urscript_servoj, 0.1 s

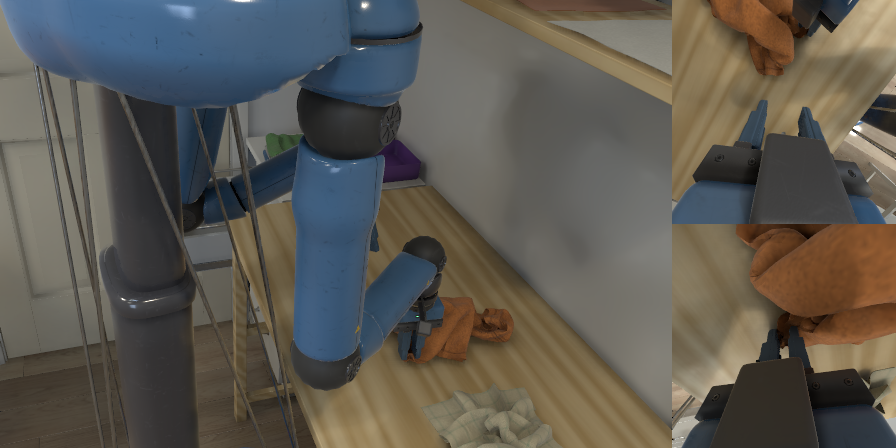R joints -31 -6 102 -1 -95 -45, 354 -52 798, 2 0 -100, 97 -24 2, 16. L joints -7 -21 135 17 -102 -64, 327 122 929, 17 -31 -94, -96 -25 -9, 46. Torso joints 727. Base. Camera -254 -819 1665, 41 75 -52, 90 -44 7
servoj([-0.5476, -0.1125, 1.7819, -0.0108, -1.6547, -0.7801]) # right
rq_move(211) # right
servoj([-0.1157, -0.3589, 2.3605, 0.3006, -1.7785, -1.1180]) # left
rq_move(131) # left
set_torso([0.727])
set_base([0.000, 0.000, 0.0000])

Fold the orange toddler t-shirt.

servoj([-0.5408, -0.1065, 1.7754, -0.0108, -1.6539, -0.7868]) # right
rq_move(224) # right
set_base([0.000, 0.000, -0.0003])
